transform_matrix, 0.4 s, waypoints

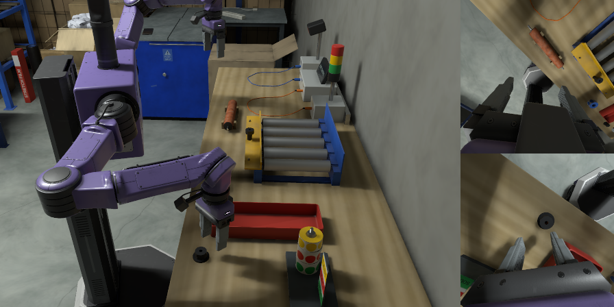R 288 -513 921, -6 -5 -100, -47 88 -2, 53. L 424 273 1151, 0 0 -100, 35 -94 0, 94. Base. Camera 180 -1274 1649, 17 83 -53, 98 -20 0
right matrix: -0.882 -0.468 -0.057 0.288 -0.466 0.884 -0.047 -0.513 0.072 -0.015 -0.997 0.921; gripper: 0.053
left matrix: 0.937 0.350 -0.003 0.424 0.350 -0.937 0.000 0.273 -0.003 -0.001 -1.000 1.151; gripper: 0.094
base: 0.000 0.000 0.000

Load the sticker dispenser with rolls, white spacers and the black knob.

right matrix: -0.966 -0.257 0.001 0.257 -0.257 0.966 0.001 -0.502 -0.001 0.001 -1.000 0.897
left matrix: 0.937 0.350 -0.002 0.425 0.350 -0.937 0.000 0.273 -0.002 -0.001 -1.000 1.150
